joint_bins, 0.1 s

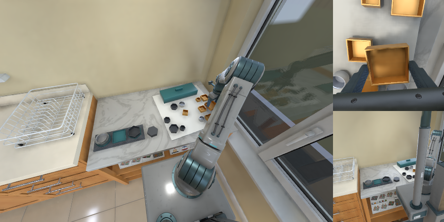R joints 49 46 11 87 -12 47 -48, 494 -389 83, 0 -1 -100, 25 -97 1, 78. Torso joints 550. Base. Head -15 51. Camera -3 129 736, 61 -17 -77, -26 -96 0

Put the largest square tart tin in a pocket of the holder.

123 120 128 140 130 124 135 170 128 128 128 128 128 128
